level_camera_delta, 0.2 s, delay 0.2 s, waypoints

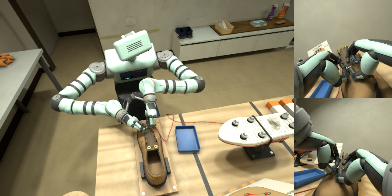R -37 611 368, 85 48 -23, 14 -61 -78, 4, tips 16 28 90, 15 53 92, 5 37 62. L -23 614 373, -13 83 -54, -37 47 80, 0, tips 15 -32 90, 17 -43 92, 6 -36 57. Base. Camera 705, -4 74 67, 100 6 0

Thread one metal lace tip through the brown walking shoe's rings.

R501504499499500500506t496494502i500500500m501500500 L500500500500502502501t500498499i500504498m500500500 B500500500
